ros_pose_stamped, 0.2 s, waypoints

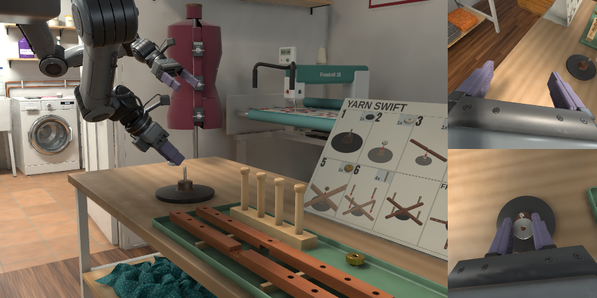R 320 -256 108, 70 -1 -71, -1 -100 0, 33. L 538 83 286, 40 -72 -56, -90 -43 -9, 94. Base. Camera -206 -1304 331, 54 83 -17, 84 -54 0
right_pose: {position: {x: 0.3199, y: -0.2559, z: 0.1079}, orientation: {x: 0.925, y: -0.006, z: 0.381, w: 0.001}}
right_gripper: {position: 0.0334}
left_pose: {position: {x: 0.5380, y: 0.0830, z: 0.2864}, orientation: {x: 0.734, y: -0.490, z: 0.417, w: 0.214}}
left_gripper: {position: 0.0940}
base: {forward: 0.0000, left: 0.0000, turn_left: 0.000}

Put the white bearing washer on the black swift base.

right_pose: {position: {x: 0.3189, y: -0.2537, z: 0.1055}, orientation: {x: 0.925, y: -0.002, z: 0.381, w: -0.001}}
right_gripper: {position: 0.0004}
left_pose: {position: {x: 0.5381, y: 0.0830, z: 0.2864}, orientation: {x: 0.734, y: -0.490, z: 0.417, w: 0.214}}
base: {forward: -0.0001, left: -0.0001, turn_left: 0.000}
